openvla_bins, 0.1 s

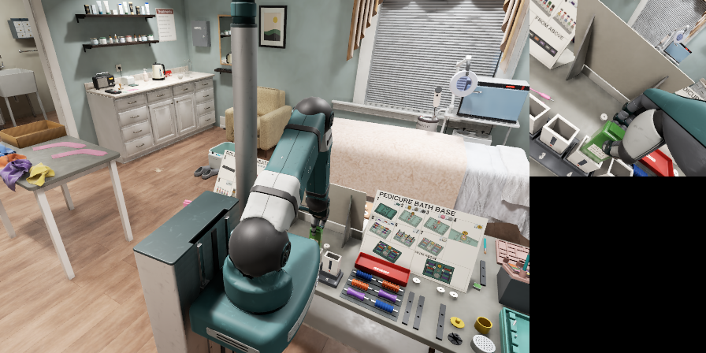R 201 210 1222, -10 86 50, 53 -38 76, 19, tips 15 28 124, 22 62 125, 4 62 125. Base. Camera 958, 1 -89 -46

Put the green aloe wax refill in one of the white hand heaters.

128 136 132 128 128 128 10 128 128 128 128 128 128 128 128 128 128 128 128
